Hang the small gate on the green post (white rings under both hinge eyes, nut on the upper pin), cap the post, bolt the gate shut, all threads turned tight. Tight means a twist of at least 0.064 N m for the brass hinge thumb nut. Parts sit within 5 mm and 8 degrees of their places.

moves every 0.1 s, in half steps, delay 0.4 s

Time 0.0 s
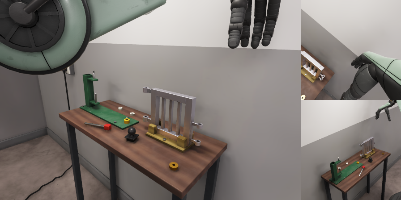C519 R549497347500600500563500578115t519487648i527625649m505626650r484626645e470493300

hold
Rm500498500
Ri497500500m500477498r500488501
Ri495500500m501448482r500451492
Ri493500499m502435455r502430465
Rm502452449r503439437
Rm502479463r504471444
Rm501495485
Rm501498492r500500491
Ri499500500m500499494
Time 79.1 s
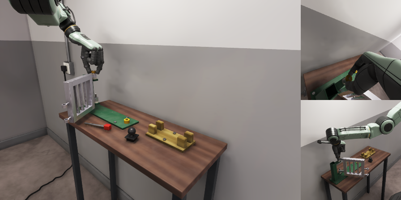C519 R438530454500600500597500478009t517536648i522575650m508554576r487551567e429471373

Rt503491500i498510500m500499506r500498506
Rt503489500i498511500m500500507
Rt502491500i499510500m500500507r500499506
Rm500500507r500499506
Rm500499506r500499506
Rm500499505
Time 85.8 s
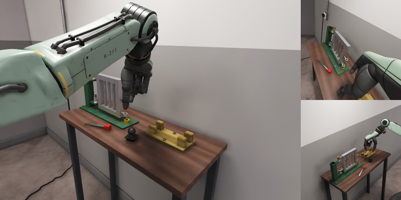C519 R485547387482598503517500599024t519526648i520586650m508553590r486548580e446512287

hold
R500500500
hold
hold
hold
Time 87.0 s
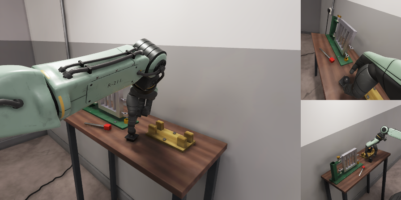C519 R487564385483599502511500599024t519526648i520586650m508553590r486548580e444511287

hold
R500500500
hold
Rt500501500i500498500
Rt500505500i500495500
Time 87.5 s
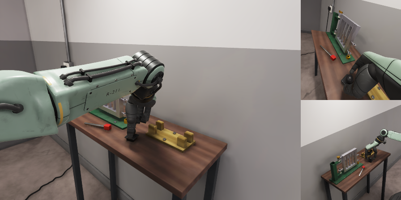C519 R486569386483599502511499599024t519526648i520586650m508553590r486548580e445511287

hold
Ri501495500
Rt500503500i501495500
Rt500503500i501495500
Ri500495500
Rt500503500i500495500
Rt500501500i500498499
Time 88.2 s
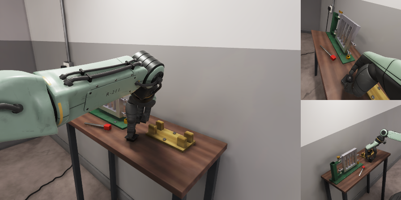C519 R486569386483599502511499599017t520531648i520581650m508552590r486548580e445511287

Rt500506499i501494498m500500498r500500498
Rt501511497i502490496m500500496r500500496
Rt501512497i502489497
Rt501513497i501489497m500500496r500500496
Rt501512497m500500496r500500497
Rm500500496r500500497
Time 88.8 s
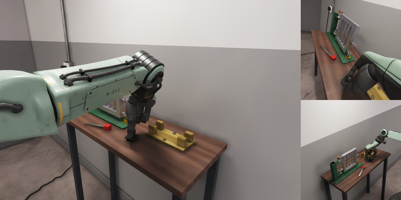C519 R486569386483599502511499599013t520533649i521577650m508553589r486548579e445511287

Rm500500496r500501497
hold
R500496500m500500496r500501497
R498478500500500502500
R494456502500502502500m500500497r500501497
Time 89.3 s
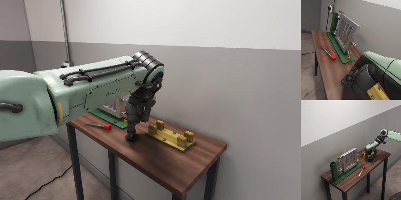C519 R486570386483599502511499599011t520534648i521576649m508553583r486549573e445511287

R481434512500506502500m500501498
R462422521498508502500
R444422531498508500500m500501499r500501499
R435430537500508500500
R429436540500506500500
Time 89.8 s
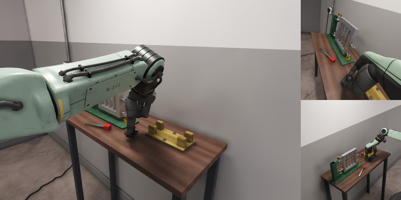C519 R486566386482598503511499599011t520534648i521576649m508553578r486550570e444511286

R427438542500506500500
R427440544500508502500
R428440546500508502500
R430442552500508500500
R433446560500508500500
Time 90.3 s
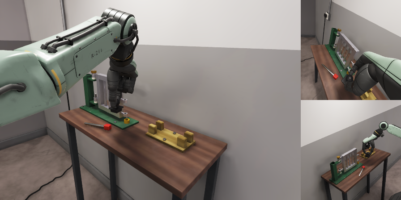C519 R471544395483598503519500598012t520534648i521576649m508554576r486551568e447512286

R437452567500506502500
R442456573500506502500
R448460578500506500500
R453466584500506500500
R457474590498506500500
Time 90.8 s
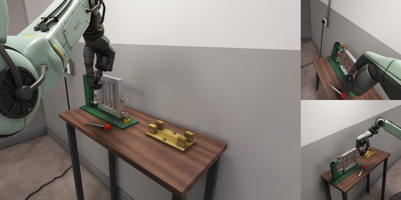C519 R451528409484599504527500596012t520534648i521576649m508554576r486551568e451512300

R462478593500504500500
R468480595500504500500
R470484595500504500500
R473490592502504500500
R475500584502504500500
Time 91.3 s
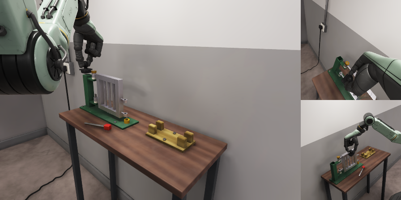C519 R437519432484599504533502594012t520534648i521576649m508554576r486551568e447506327

R479518568502506500500
R486534549502506500500
R492540527
R499538510502502500500
R502526502
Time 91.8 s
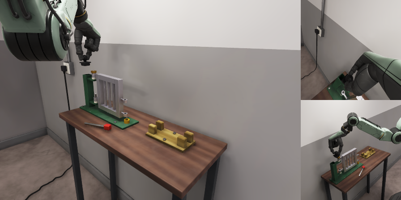C519 R429515456484599503536503593012t520534648i521576649m508554576r486551568e442495350

hold
hold
hold
hold
R507504493
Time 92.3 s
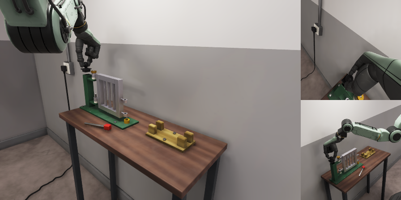C519 R426524466484599504540503592012t520534648i521576649m508554576r486551568e441493353

R511510491502500500500
R509512493
R506512496
R502510498
R500510500
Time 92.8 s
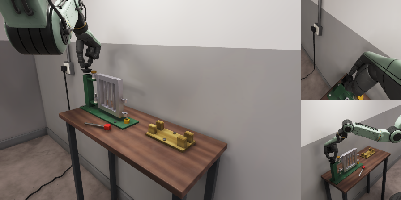C519 R427525465485599504540502592012t520534648i521576649m508554576r486551568e441493352

R500510500
R502510500
R502510500
hold
hold
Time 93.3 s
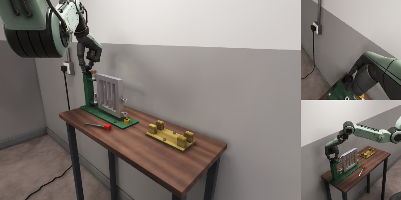C519 R428528465484599505540501592012t520534648i521576649m508554576r486551568e442495350

hold
Rt501522493i503480494m500500501r500500501
Rt503534487i506468487
R502512500t503538484i507465484
R502520500t503539484i507465484
R502524500m500500499r500500499
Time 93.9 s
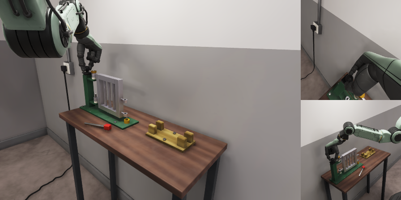C519 R428529464484599505540501592012t520534648i521576649m508554576r486551568e442495350

R502526502
R502530500t504537485i507464484
R502534500
R502534498
R502540498
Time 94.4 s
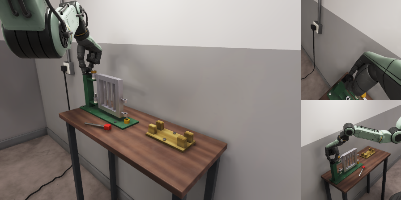C519 R428531465484599506539501592010t520536648i521575649m508554576r486551568e442495349

hold
hold
R502522500t502519495i503482494
R502504498t500501500i500500501
R502500498t500499500i500501500
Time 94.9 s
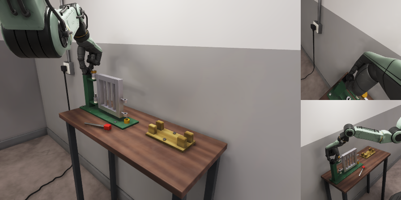C519 R428532465484599506539500592007t519537647i521573649m508554576r486551568e442495349

hold
R502502498t500500499i500501499
hold
Rt500495500i499504500m500500501r500500501
Rt500494501i498507501m500500502r500498506
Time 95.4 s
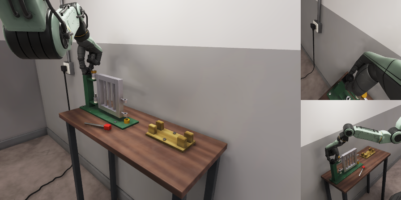C519 R428532465484599505540502592011t519534648i521574650m508554576r486551568e442495349

Ri498508501m500499508r500499506
Rm500499505r500499506
R500496500t501499500i500502500m500497506r500499506
R500476500500500502500m500498505r500499505
R500454496502500504500r500499504
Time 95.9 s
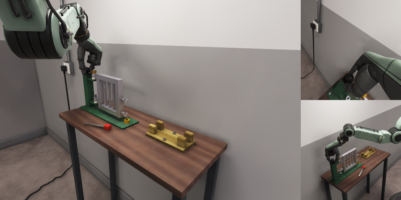C519 R428532465485599505540502592016t519531648i520579649m508554577r486551569e442495349

R503432482502500506500
R505424463503500508500m500501502
R507448435503500508500r500500501
R509486409500500506500m500501502
R508520401500500506500
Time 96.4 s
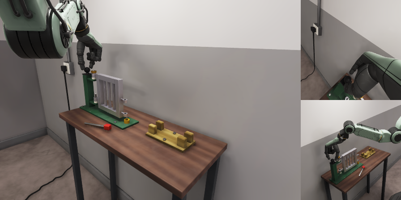C519 R428525464483598506540501592020t520528648i520584650m508551586r486549579e442495350

R506540403m499501502
R506552407498498504500
R509558409498498504500
R513560411498500504500
R517558412
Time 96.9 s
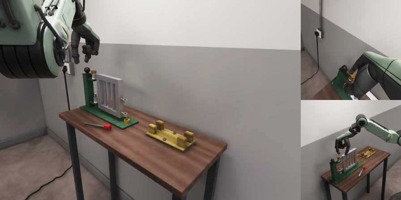C519 R430519443477597509540501592020t520528648i520584650m508552588r486549580e445503335

R525560418500500504500
R532564425
R545568434502500504500
R558566449
R572564470502502504500
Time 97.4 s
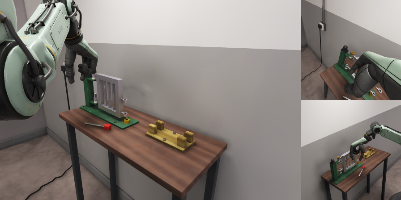C519 R433534418474596509539502592021t520528648i520584650m507552589r486549580e449511307

R582562491504502504500
R582562501504502504500
R575558504504502506500
R550552504507502511500
R526542502507502513500
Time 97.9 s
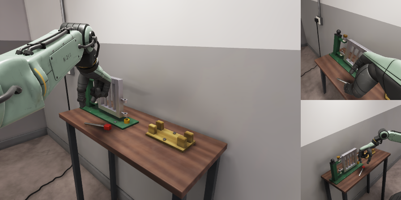C519 R448552404470595512540501592021t520528648i520584650m507552589r486549580e450511284

R508524499505502508500
hold
R500500500
hold
R500500500
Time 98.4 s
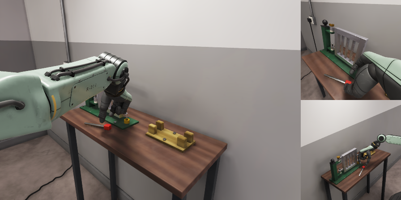C519 R462566405461591517541500591021t520528648i520584650m507552589r486549580e447511285

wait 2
R500512500t500502500i500497500
R502526500t500503500i500496500
R502528500i500496500
R502526500t500503500i500496500
R502524500
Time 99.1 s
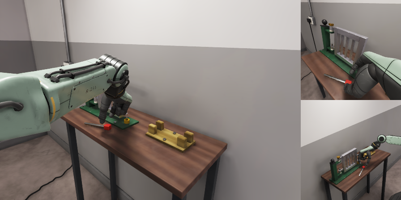C519 R462567405461591518541500591021t520528648i520584650m507552589r486549580e447511284

R500520500i500497499
R500512500t501511498i502488497m500500497r500500497
Rt500500501i500499500m501500500r500499500
Rt500503500i500498500r500500499
Rt500504499i500496499m500500497r500501497
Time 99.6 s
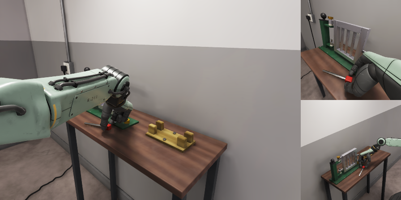C519 R463573405461590518541500591015t520532648i521580650m507552589r486549580e447511285

Rt499500500i499502501m500500501r500500501
Ri499502501
Rt500499501m500500502r500500502
Rt500501500i500499500m500501499r500500499
Rm500500498r500501498
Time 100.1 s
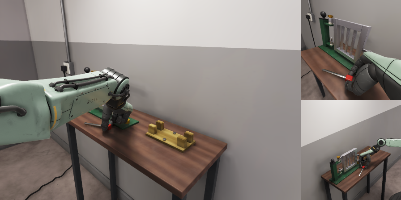C519 R463575405461591518541500591006t520537648i521573649m508552587r486549577e447511285

Rt500502500i500497500m500500501r500500501
Rt500504500i501496500
Ri501496500
Rt500501500i500499500
Ri500499499m500500498r500500499
Rr500500498
Rt500502499i500497499m500500497r500500497
hold
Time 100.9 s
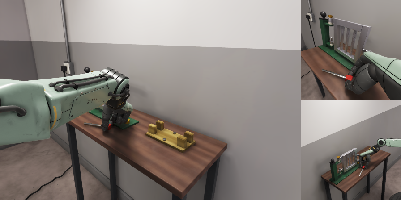C519 R463575405461591518541500591006t520538649i521574650m508552590r487549580e447511285

hold
R494478502t500502500
R486454505i500498500
R483440507
R483434507
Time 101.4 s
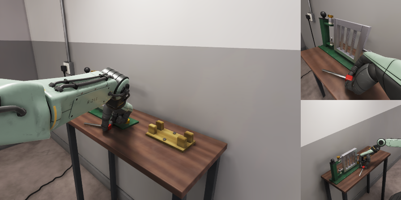C519 R463575405461591518541500591006t520538648i521574650m508552587r487549577e447511285

R485434507
R486438505
R490442505
R492446503
R494450502500500500500
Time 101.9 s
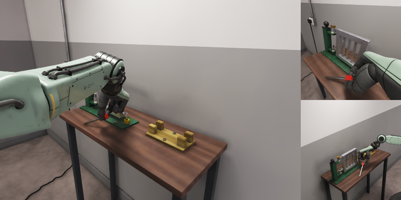C519 R459563406462591518541500591006t519538649i521574650m508552586r487549577e447511284

R494450502
R494454502
R496460502
R498476502
hold
